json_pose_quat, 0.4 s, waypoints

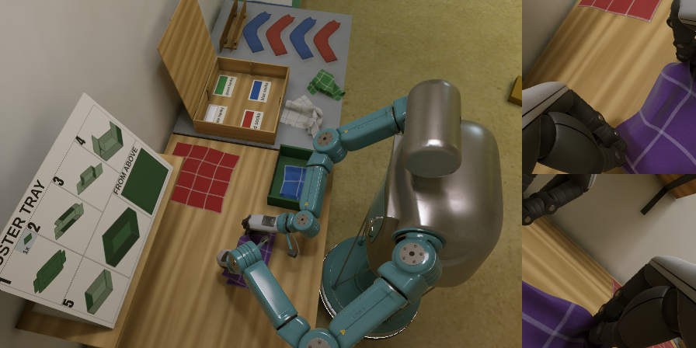R 529 135 50, 44 0 -90, 90 0 44, 0, tips 15 38 126, 21 50 126, 5 49 125. L 526 276 73, -27 7 -96, -93 24 28, 0, tips 14 -42 124, 22 -51 126, 4 -54 125. Base. Camera 358 618 1256, 13 -50 -85, -97 -25 0
{"right": {"position": [0.529, 0.135, 0.050], "rotation": [0.161, 0.690, 0.687, 0.160], "gripper": 0.000, "thumb": [0.015, 0.038, 0.126], "index": [0.021, 0.050, 0.126], "middle": [0.005, 0.049, 0.125]}, "left": {"position": [0.526, 0.276, 0.073], "rotation": [0.085, 0.607, -0.782, -0.110], "gripper": 0.000, "thumb": [0.014, -0.042, 0.124], "index": [0.022, -0.051, 0.126], "middle": [0.004, -0.054, 0.125]}, "base": [0.000, 0.000, 0.000]}

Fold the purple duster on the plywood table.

{"right": {"position": [0.524, 0.136, 0.056], "rotation": [0.146, 0.689, 0.695, 0.144], "thumb": [0.019, 0.072, 0.110], "index": [0.019, 0.029, 0.116], "middle": [0.005, 0.041, 0.120]}, "left": {"position": [0.534, 0.275, 0.072], "rotation": [0.080, 0.580, -0.803, -0.109], "thumb": [0.015, -0.045, 0.123], "index": [0.021, -0.049, 0.125]}, "base": [-0.001, 0.000, 0.000]}
